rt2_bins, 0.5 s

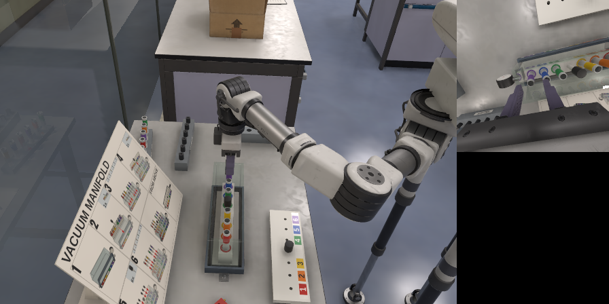R 723 2 142, 0 0 -100, -1 100 0, 40. Base. Camera 724 775 827, 1 -77 -64, -100 -3 3

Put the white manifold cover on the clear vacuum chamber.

0 77 186 128 128 127 126 145 128 128 128
